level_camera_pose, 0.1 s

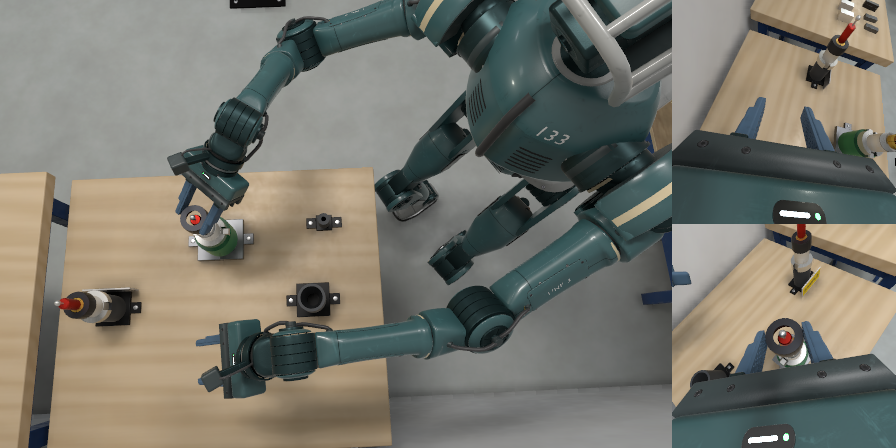R -257 793 200, -49 66 -57, -77 -2 64, 49. L -219 790 -48, -76 64 -9, -13 -1 99, 50. Base. Camera 999, 0 97 23, 100 0 0
R436698300451566443423498564049 L445698238424564491487499599050 B500500500

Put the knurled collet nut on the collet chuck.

R436704300451565443423498564039
